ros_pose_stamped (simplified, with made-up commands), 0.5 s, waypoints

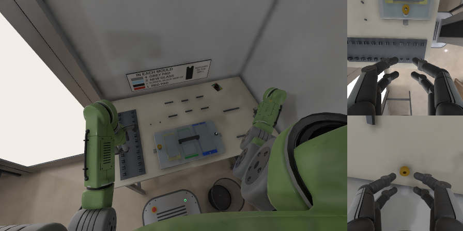R 434 -672 38, 9 -33 -94, 96 26 -1, 37, tips 18 -26 146, 18 26 146, -18 26 146, -18 -27 146. L 400 132 184, 0 0 -100, -100 0 0, 28, tips 18 22 147, 18 -22 146, -18 -22 146, -18 22 146. Base. Head -15 58. Camera 99 -19 830, 51 -14 -85, -26 -97 0
right_pose: {position: {x: 0.4340, y: -0.6719, z: 0.0385}, orientation: {x: 0.597, y: 0.783, z: -0.107, w: 0.136}}
right_gripper: {position: 0.0369}
right_thumb: {thumb_x: 0.0180, thumb_y: -0.0264, thumb_z: 0.1464}
right_index: {index_x: 0.0184, index_y: 0.0265, index_z: 0.1464}
right_middle: {middle_x: -0.0184, middle_y: 0.0263, middle_z: 0.1464}
right_ring: {ring_x: -0.0184, ring_y: -0.0265, ring_z: 0.1465}
left_pose: {position: {x: 0.3997, y: 0.1323, z: 0.1844}, orientation: {x: -0.706, y: 0.708, z: -0.001, w: 0.001}}
left_gripper: {position: 0.0281}
left_thumb: {thumb_x: 0.0183, thumb_y: 0.0218, thumb_z: 0.1465}
left_index: {index_x: 0.0184, index_y: -0.0222, index_z: 0.1463}
left_middle: {middle_x: -0.0184, middle_y: -0.0216, middle_z: 0.1462}
left_ring: {ring_x: -0.0184, ring_y: 0.0216, ring_z: 0.1463}
base: {forward: 0.0000, left: 0.0000, turn_left: 0.000}
head: {pan: -0.260, tilt: 1.010}

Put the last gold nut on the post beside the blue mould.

right_pose: {position: {x: 0.4354, y: -0.6793, z: 0.0160}, orientation: {x: 0.597, y: 0.783, z: -0.107, w: 0.137}}
right_gripper: {position: 0.0368}
right_thumb: {thumb_x: 0.0180, thumb_y: -0.0265, thumb_z: 0.1463}
right_index: {index_x: 0.0184, index_y: 0.0266, index_z: 0.1464}
right_middle: {middle_x: -0.0184, middle_y: 0.0264, middle_z: 0.1463}
right_ring: {ring_x: -0.0184, ring_y: -0.0266, ring_z: 0.1464}
left_pose: {position: {x: 0.3998, y: 0.1321, z: 0.1844}, orientation: {x: -0.706, y: 0.708, z: -0.001, w: 0.001}}
left_gripper: {position: 0.0283}
left_thumb: {thumb_x: 0.0183, thumb_y: 0.0212, thumb_z: 0.1465}
left_index: {index_x: 0.0184, index_y: -0.0228, index_z: 0.1467}
left_middle: {middle_x: -0.0184, middle_y: -0.0217, middle_z: 0.1461}
left_ring: {ring_x: -0.0184, ring_y: 0.0217, ring_z: 0.1463}
base: {forward: 0.0001, left: -0.0001, turn_left: 0.000}
